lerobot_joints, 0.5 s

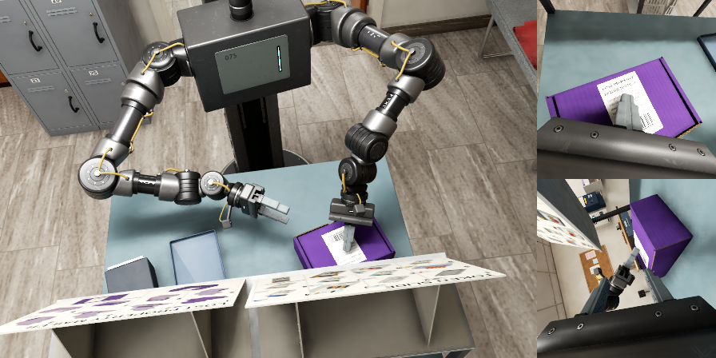R joints 77 43 -106 121 21 -28 -14, 571 -49 140, 65 75 -11, -14 -2 -99, 60. L joints 108 20 -122 93 -35 -13 -46, 686 88 88, 57 -31 -76, -48 -88 -1, 0. Torso joints 679. Base. Camera 1203 -175 1279, -55 9 -83, 27 96 -8
{"right_j1.pos": 77.4, "right_j2.pos": 42.8, "right_j3.pos": -106.1, "right_j4.pos": 121.0, "right_j5.pos": 20.6, "right_j6.pos": -27.7, "right_j7.pos": -14.4, "right_grip.pos": 55, "left_j1.pos": 108.3, "left_j2.pos": 19.5, "left_j3.pos": -122.0, "left_j4.pos": 93.2, "left_j5.pos": -35.1, "left_j6.pos": -12.9, "left_j7.pos": -45.7, "left_grip.pos": 0, "t1.pos": 679.5, "forward.pos": 0.0, "left.pos": 0.0, "turn_left.pos": 0.0}

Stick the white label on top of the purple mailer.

{"right_j1.pos": 78.3, "right_j2.pos": 44.7, "right_j3.pos": -105.9, "right_j4.pos": 122.2, "right_j5.pos": 19.5, "right_j6.pos": -26.9, "right_j7.pos": -13.5, "right_grip.pos": 55, "left_j1.pos": 110.7, "left_j2.pos": 20.2, "left_j3.pos": -122.5, "left_j4.pos": 99.6, "left_j5.pos": -36.5, "left_j6.pos": -15.4, "left_j7.pos": -41.5, "left_grip.pos": 0, "t1.pos": 679.1, "forward.pos": -0.1, "left.pos": 0.0, "turn_left.pos": 0.0}
